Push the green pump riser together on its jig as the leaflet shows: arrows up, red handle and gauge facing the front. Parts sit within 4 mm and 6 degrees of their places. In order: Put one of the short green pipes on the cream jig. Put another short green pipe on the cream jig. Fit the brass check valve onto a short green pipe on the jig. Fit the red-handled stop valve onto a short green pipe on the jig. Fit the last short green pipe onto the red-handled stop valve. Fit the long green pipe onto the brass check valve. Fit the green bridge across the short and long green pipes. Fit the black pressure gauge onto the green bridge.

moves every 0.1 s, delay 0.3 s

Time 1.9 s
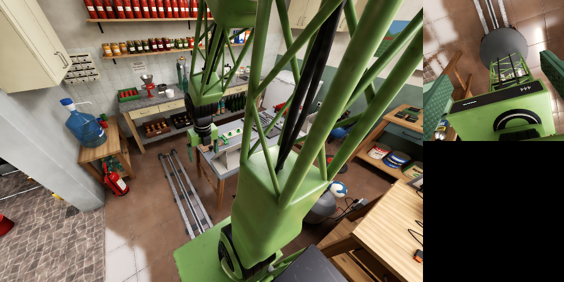C543 R488622351500600500590500543104e520469285

hold
B503500497
B510500490
B520500480
B531501469
B540501459
B548502452
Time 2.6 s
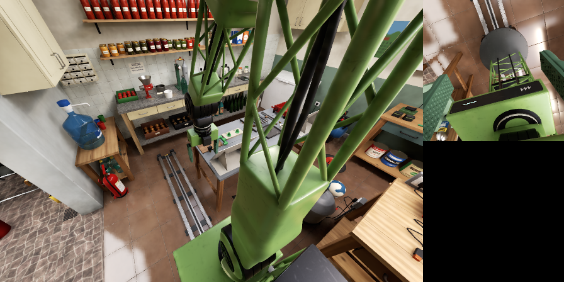C543 R488622351500600500590500543104e520469285

B555506446
B560508440
B563511436
B564515435
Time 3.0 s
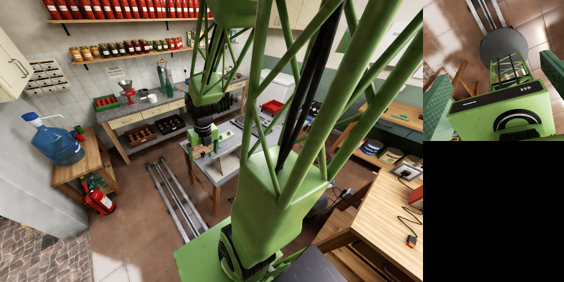C543 R488622351500600500590500543104e520469285

B564517435
B561520436
B556522439
B551523445
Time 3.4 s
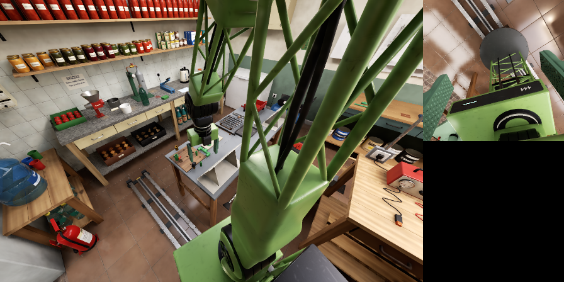C543 R488622351500600500590500543104e520469285

B544522451
B536519459
B527516467
B518512477
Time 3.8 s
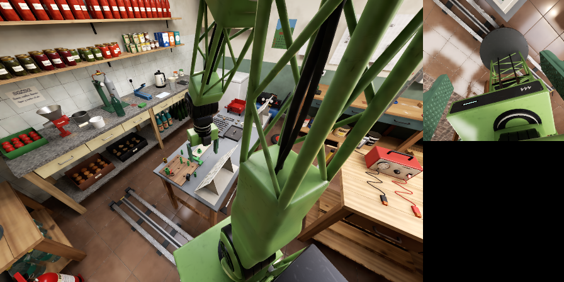C543 R488622351500600500590500543104e520469285

B510507487
hold
hold
hold
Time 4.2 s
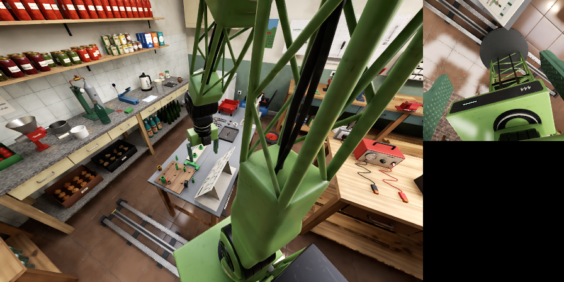C543 R488622351500600500590500543104e520469285

hold
hold
R498506504499500499460
R495514508498500499460
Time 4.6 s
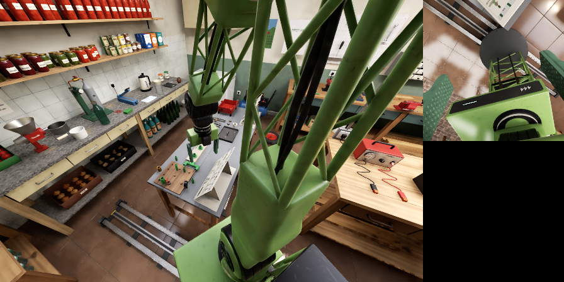C543 R488622351500600500590500543104e520469285

R489525517497499499460
R486533522496499498460
R483538526497499498500
R482540528
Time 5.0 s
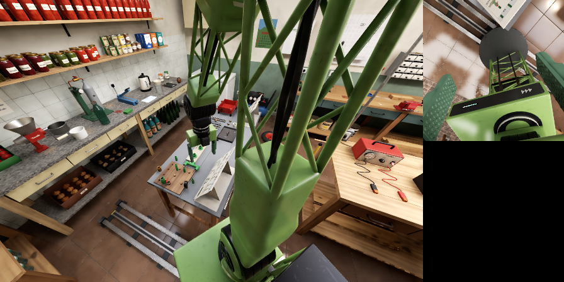C543 R486628354501600497590500544081e514470296

R482540528501499501500
R482540529
R481540530503499502500
R481540529504499502500
